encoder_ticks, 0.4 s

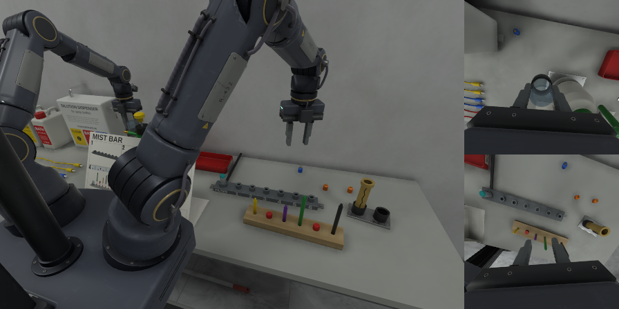R joints 23 21 -1 88 -20 64 -39, 441 -438 280, 0 0 -100, 36 -93 0, 41. L joints -1 46 -12 75 -14 58 5, 569 278 194, 0 1 -100, 8 -100 -1, 43. Torso joints 568. Base. Camera -203 -443 613, 81 27 -52, 30 -95 -3
2315,2283,2033,3045,1826,2781,1608,41,2032,2566,1912,2905,1890,2706,2101,43,568,0,0,2048

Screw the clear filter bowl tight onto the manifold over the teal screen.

2316,2283,2033,3045,1826,2781,1607,41,1933,2636,1921,2778,1906,2802,2208,38,568,0,0,2048
